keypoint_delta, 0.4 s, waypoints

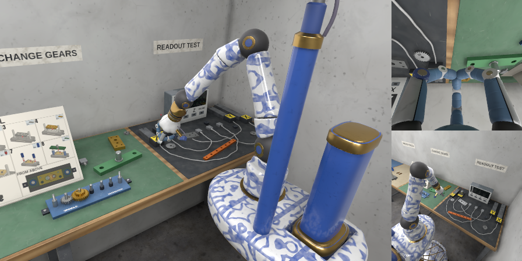R -111 596 1056, -37 89 27, -91 -28 -32, 0, tips 0 -9 133, 7 4 134, -7 4 134. Base. Camera 704, 3 45 89, 100 -7 0

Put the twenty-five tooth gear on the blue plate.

R488490548587524479500516464t500477501i522513501m478513501 B500500500
